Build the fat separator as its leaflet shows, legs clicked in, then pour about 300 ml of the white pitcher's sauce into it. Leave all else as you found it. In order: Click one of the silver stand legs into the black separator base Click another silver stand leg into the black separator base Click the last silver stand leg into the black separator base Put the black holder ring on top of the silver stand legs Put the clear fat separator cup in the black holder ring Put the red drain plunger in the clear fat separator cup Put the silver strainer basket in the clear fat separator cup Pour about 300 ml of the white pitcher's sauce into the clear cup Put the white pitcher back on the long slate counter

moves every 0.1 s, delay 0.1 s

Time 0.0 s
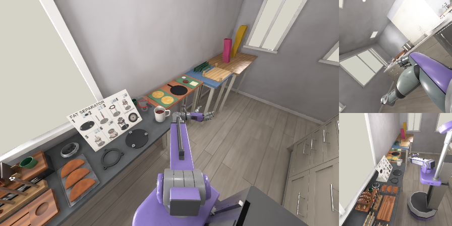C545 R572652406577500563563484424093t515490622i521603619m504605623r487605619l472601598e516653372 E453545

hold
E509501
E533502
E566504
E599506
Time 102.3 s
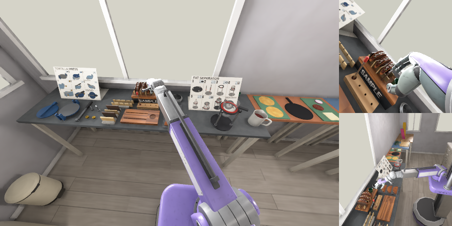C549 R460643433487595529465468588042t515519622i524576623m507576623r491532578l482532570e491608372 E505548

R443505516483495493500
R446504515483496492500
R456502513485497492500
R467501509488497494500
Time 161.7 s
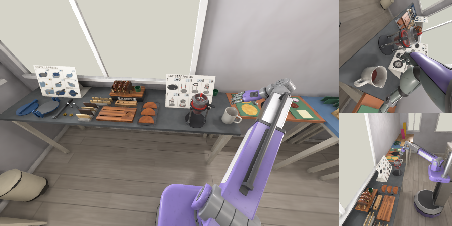C548 R629636392520591537403512521093t515472611i521621607m504622612r487622608l470617586e631591351 E505548

hold
hold
hold
hold
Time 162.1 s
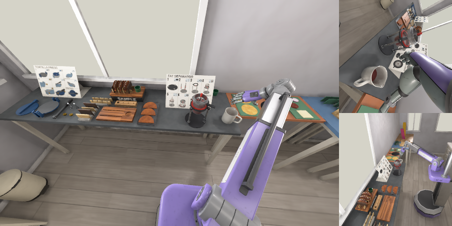C548 R629636392520591537403512521093t515472611i521621607m504622612r487622608l470617586e631591351 E505548

hold
hold
hold
hold
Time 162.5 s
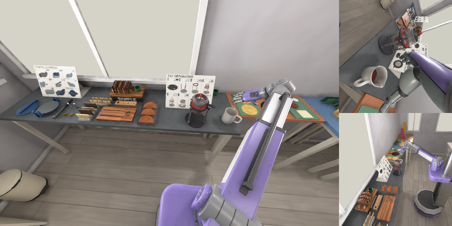C548 R629636392520591537403512521093t515472611i521621607m504622612r487622608l470617586e631591351 E505548

hold
hold
hold
hold
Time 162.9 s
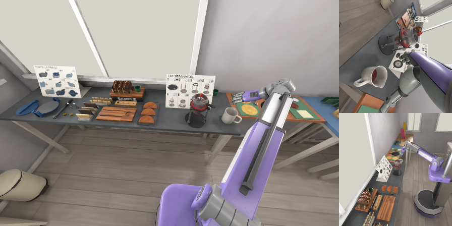C548 R629636392520591537403512521093t515472611i521621607m504622612r487622608l470617586e631591351 E505548

hold
hold
hold
hold
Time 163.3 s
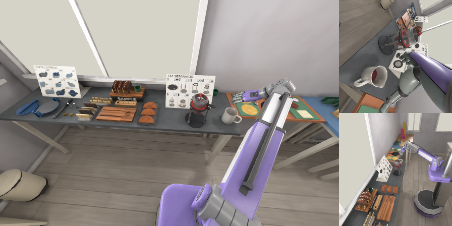C548 R629636392520591537403512521093t515472611i521621607m504622612r487622608l470617586e631591351 E505548

done
